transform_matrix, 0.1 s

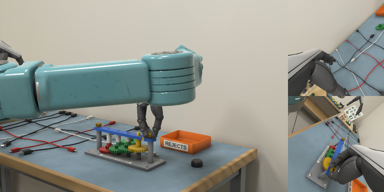R 534 -244 97, 2 -1 -100, 9 100 0, 7, tips 16 35 124, 25 56 126, 7 57 125. L 460 293 205, 0 0 -100, -100 0 0, 96, tips 15 12 123, 21 -106 124, 4 -106 125. Base. Camera -269 -860 375, 77 61 -17, 62 -78 -1
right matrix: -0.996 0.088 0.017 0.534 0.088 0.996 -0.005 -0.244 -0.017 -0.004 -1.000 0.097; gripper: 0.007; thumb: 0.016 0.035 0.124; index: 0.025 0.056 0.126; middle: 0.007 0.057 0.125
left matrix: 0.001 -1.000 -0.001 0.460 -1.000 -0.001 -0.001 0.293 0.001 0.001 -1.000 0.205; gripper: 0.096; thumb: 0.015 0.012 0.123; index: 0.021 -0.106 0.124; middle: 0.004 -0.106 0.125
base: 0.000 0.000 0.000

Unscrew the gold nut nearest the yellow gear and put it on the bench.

right matrix: -0.914 -0.406 0.012 0.534 -0.406 0.914 -0.003 -0.245 -0.010 -0.008 -1.000 0.097; gripper: 0.000; thumb: 0.017 0.051 0.119; index: 0.022 0.043 0.121; middle: 0.006 0.047 0.120
left matrix: 0.001 -1.000 -0.001 0.460 -1.000 -0.001 0.000 0.292 0.000 0.001 -1.000 0.206
